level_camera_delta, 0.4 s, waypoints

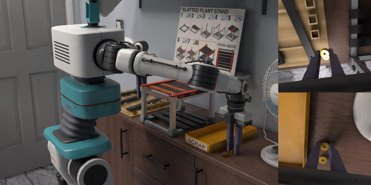R 364 626 1348, 0 100 0, 56 0 -83, 24. L 3 545 1843, 0 100 0, 60 0 -80, 24. Base. Camera 642, -1 27 96, 100 2 0

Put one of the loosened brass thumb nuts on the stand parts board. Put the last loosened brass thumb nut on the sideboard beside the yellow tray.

R500502500500500500491 L500545500500501499491 B500500500
